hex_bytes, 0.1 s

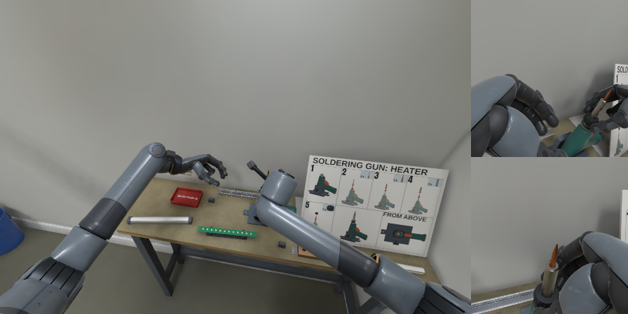R 109 540 498, -33 88 34, 72 0 69, 30, tips 17 24 123, 26 71 124, 6 70 124, -13 41 60. L -54 499 501, 75 54 -37, -45 1 -89, 27, tips 17 -25 123, 25 -68 125, 6 -68 124, -13 -41 67. Base. Camera 709, 0 63 78, 100 0 0

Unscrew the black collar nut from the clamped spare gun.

8017FC7FC7057EA9C2ACB7FF7F27FF8008008008008008008017F881E800800800800800800B75800800800800800800800800800800800800800800800
